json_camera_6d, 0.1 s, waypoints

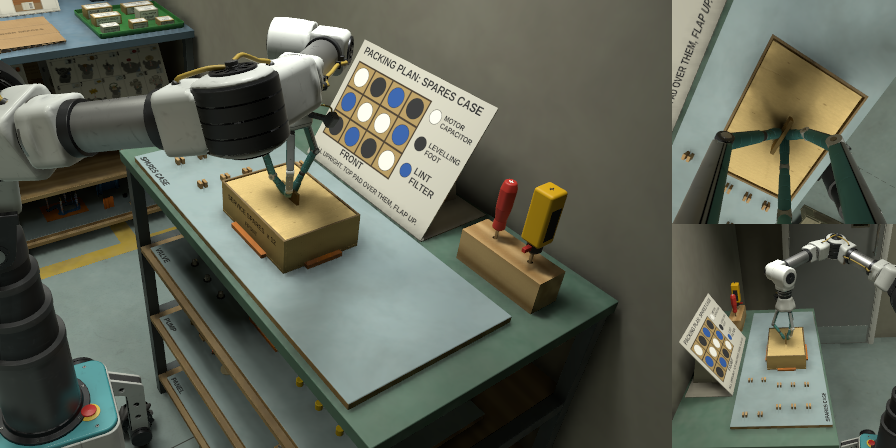R -91 -65 1228, -6 82 57, -81 30 -51, 1, tips 0 -10 199, 3 3 199, -4 4 198. Base. Camera 764, 7 -82 -57
{"arm": {"position": [-0.091, -0.065, 1.228], "rotation": [0.587, 0.492, -0.643, -0.807, 0.297, -0.510], "gripper": 0.001, "thumb": [0.000, -0.010, 0.199], "index": [0.003, 0.003, 0.199], "middle": [-0.004, 0.004, 0.198]}, "base": [0.000, 0.000, 0.000]}

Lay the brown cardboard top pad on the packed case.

{"arm": {"position": [-0.091, -0.065, 1.228], "rotation": [0.580, 0.499, -0.644, -0.811, 0.284, -0.511], "gripper": 0.001, "thumb": [0.000, -0.011, 0.198], "index": [0.004, 0.004, 0.199], "middle": [-0.006, 0.004, 0.198]}, "base": [0.000, -0.001, 0.000]}
